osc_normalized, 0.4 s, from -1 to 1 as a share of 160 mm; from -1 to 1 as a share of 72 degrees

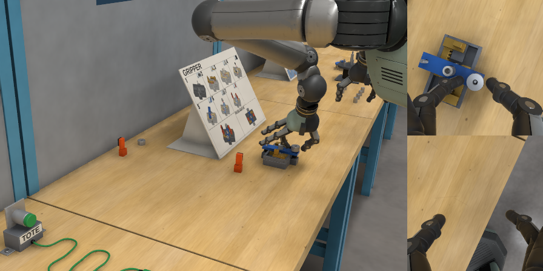R 502 -248 144, 35 -18 -92, -44 -90 0, 89, tips 0 -54 146, 23 103 129, 0 53 147, -23 102 129. L 397 77 62, 38 -20 -90, -60 -79 -8, 32, tips 0 25 145, 23 -101 131, 0 -24 147, -23 -102 130. Base. Camera -632 969 619, 81 -45 -37, -47 -88 4

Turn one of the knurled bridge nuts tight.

[0.000, 0.000, 0.000, 0.000, 0.000, 0.000, -0.42, 0.000, 0.000, 0.000, 0.000, 0.000, 0.000, 0.000, 0.000, 0.000, 0.000, 0.000, 0.000, -0.001, -0.002, 0.089, 0.000, 0.000, 0.000, 0.50, 0.000, 0.000, 0.000, 0.000, 0.000, 0.000, 0.000, 0.000, 0.000, 0.000, 0.000, 0.000, 0.000, 0.000, 0.000]
